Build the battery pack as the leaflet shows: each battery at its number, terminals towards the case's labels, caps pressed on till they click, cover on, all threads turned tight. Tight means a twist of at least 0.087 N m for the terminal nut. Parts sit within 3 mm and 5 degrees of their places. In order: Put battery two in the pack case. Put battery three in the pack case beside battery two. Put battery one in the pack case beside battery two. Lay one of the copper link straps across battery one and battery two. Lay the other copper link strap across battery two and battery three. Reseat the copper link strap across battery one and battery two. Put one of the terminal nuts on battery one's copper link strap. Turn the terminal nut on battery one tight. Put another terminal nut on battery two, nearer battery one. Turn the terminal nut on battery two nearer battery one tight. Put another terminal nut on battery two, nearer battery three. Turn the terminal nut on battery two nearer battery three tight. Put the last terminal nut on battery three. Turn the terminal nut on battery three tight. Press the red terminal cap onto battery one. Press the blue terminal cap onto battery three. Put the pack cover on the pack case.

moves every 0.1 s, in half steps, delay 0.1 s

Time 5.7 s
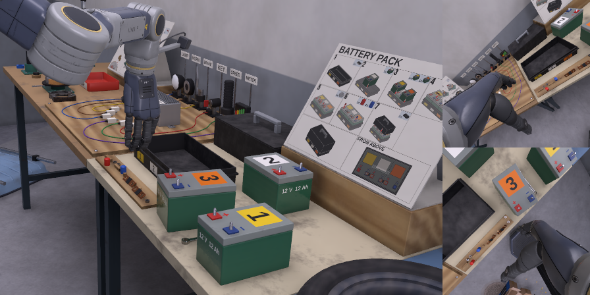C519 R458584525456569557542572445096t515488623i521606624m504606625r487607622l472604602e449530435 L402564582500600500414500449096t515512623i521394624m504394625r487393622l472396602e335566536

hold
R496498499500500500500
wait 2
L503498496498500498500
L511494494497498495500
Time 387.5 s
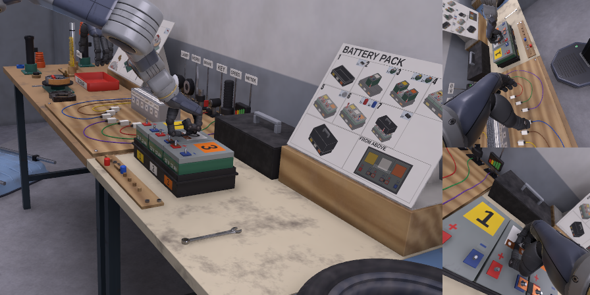C519 R482610582501600500586499551005t517532606i518561607m506544573r490540566l478539559e461528495 L401571657481597518430474566085t515503624i521403625m504403625r488402622l473406607e320532666

R498486498i501496499m500500497r500500497
R500478498t500504499m500500497r500500497l500501498
R498474498t500505498i500495499m500500497l500500498
R496470499t500506497i500495498m500500497r500500497l500500498e506478499
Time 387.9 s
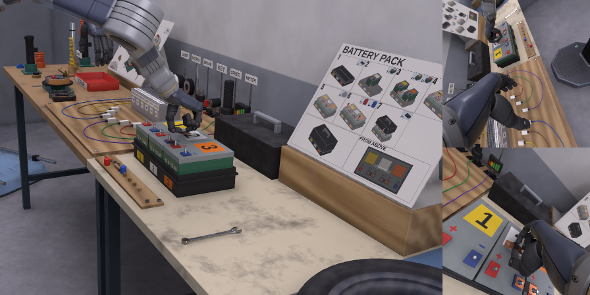C519 R482607582501600500586499551005t518533607i519560608m506544569r490540562l479540556e462527495 L401571657481597518430474566085t515503624i521403625m504403625r488402622l473406607e320532666

R492468501t501507497i501494497m500500497l500501498e506478501
R475476504e504490503
R459486505t500508496i501493496m500500497r500501498l500501498e501504506
R450494508500502500500e500510510
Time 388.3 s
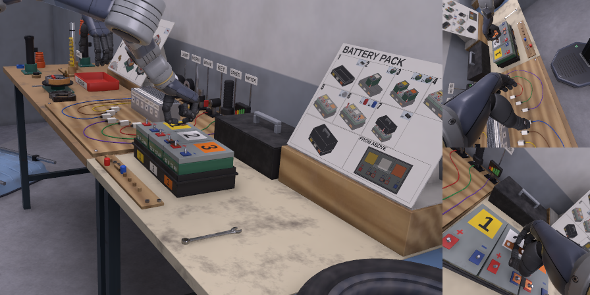C519 R478602583501600500586499551004t518533607i518560608m506544566r490540560l478541554e463523495 L401571657481597518430474566085t515503624i521403625m504403625r488402622l473406607e320532666

R448500508e500512514
R448502508t501508496m500501498r500501498l500501498
R454502507
R467506505
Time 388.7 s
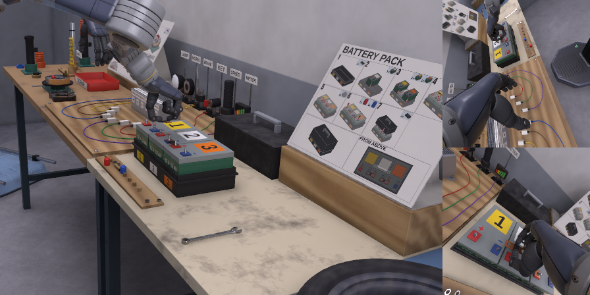C519 R467602585501600500586499551005t518533607i518560608m507544563r490541557l478541552e462526497 L401571657481597518430474566085t515503624i521403625m504403625r488402622l473406607e320532666

R480510501r499501499
hold
hold
hold
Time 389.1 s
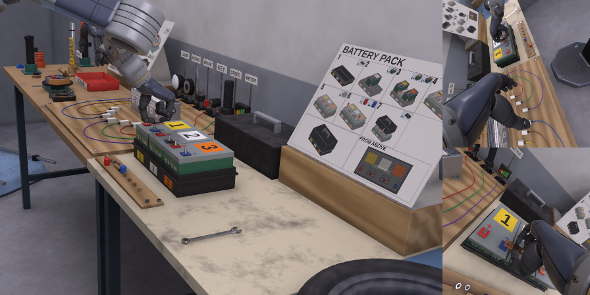C519 R464603585501600500586499551005t518533607i518560608m507545563r490542556l478542551e462529499 L401571657481597518430474566085t515503624i521403625m504403625r488402622l473406607e320532666

hold
R500502498506500503500
R500504498511500506500
R501504496513498508500
R501504496513498508500
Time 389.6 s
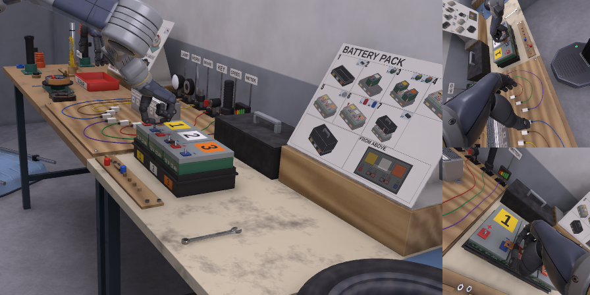C519 R464604585498600505586500551005t518533607i518560608m507545563r490542556l478542551e461530496 L401571657481597518430474566085t515503624i521403625m504403625r488402622l473406607e320532666

R500504498513500506500
R500502498512500504500
R498500498
Re502496500
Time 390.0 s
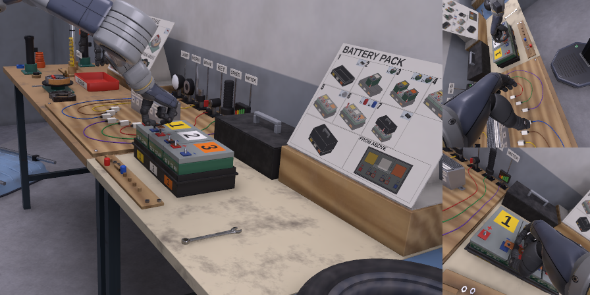C519 R464605585493599513586499551005t518533607i518560608m507545563r490542556l478542551e459531491 L401571657481597518430474566085t515503624i521403625m504403625r488402622l473406607e320532666

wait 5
R498500498
hold
hold
hold
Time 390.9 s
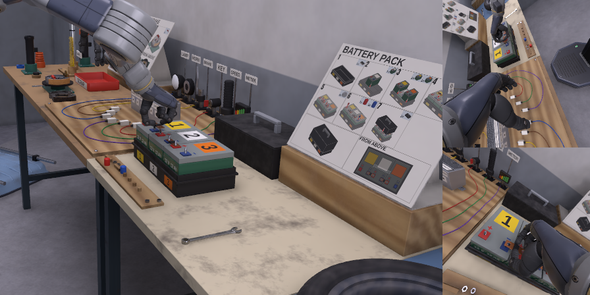C519 R464605585493599513586499551005t518533607i518560608m507545563r490542556l478542551e459531490 L401571657481597518430474566085t515503624i521403625m504403625r488402622l473406607e320532666

R498504498
R498508498
R498512498
R498512498
R500512498
